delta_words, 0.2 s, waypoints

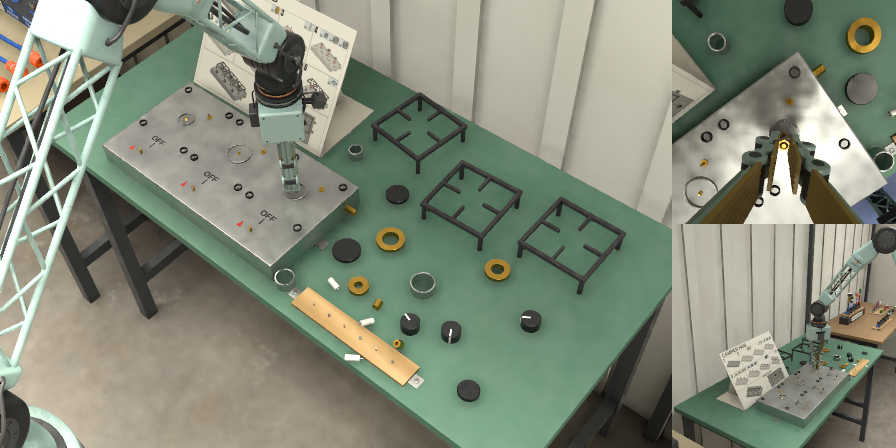R -180 1335 1212, -1 100 0, 7 0 -100, 13. Camera 1435, -5 78 63, 100 6 0

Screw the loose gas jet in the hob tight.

R right 7 down 4 away 1 ccw 1 tipright 1 close 13
